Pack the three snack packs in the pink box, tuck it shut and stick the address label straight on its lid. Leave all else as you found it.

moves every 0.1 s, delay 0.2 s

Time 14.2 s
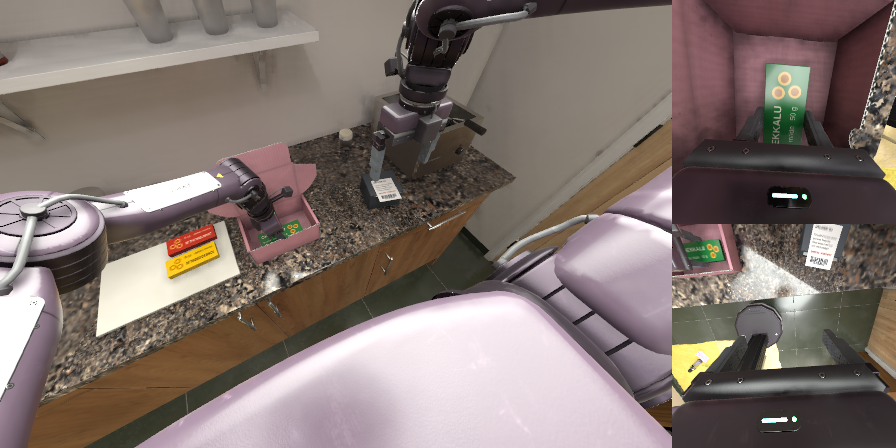C555 R531575338500600500589500545110e589495289 L454654349519598510545500411055e420550277

L499500498
hold
hold
hold
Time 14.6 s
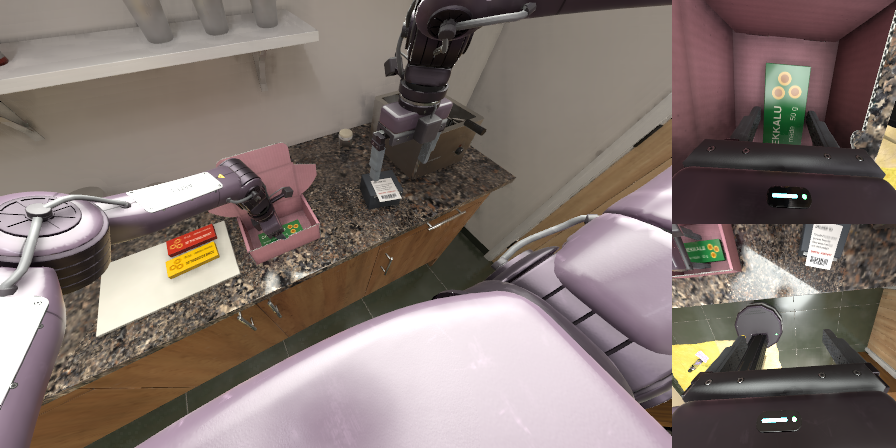C555 R531575338500600500589500545110e589495289 L454654349519598509545500411066e420551277

hold
hold
hold
L499499497
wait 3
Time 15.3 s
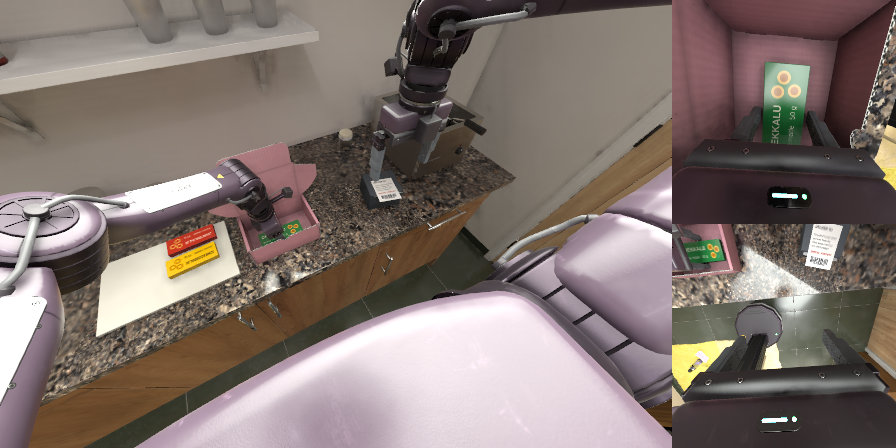C555 R531575338500600500589500545110e589495289 L454654348519598509545500411066e420551277

L499493498
L499485498
L499473498
L499464498
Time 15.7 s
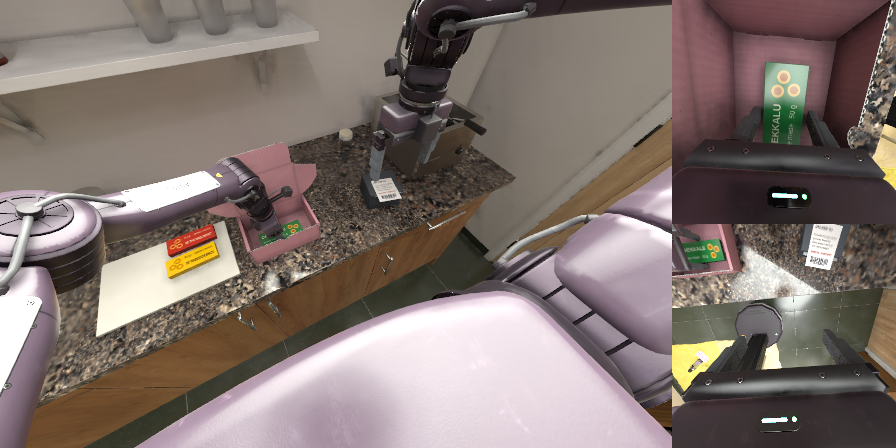C555 R531575338500600500589500545110e589495289 L454653348519598509545500411066e419550277

L497460496
L493461492500500500504
L484464487500499500500
L476468481
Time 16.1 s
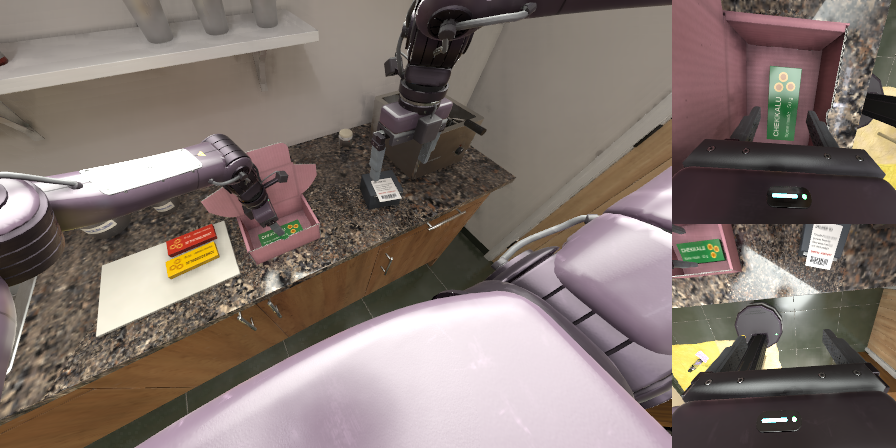C555 R531575338500600500589500545110e589495289 L453639348518598510545500411066e416541275

L468473474
L462478471500499499500
L458485472
L455491474499499500500
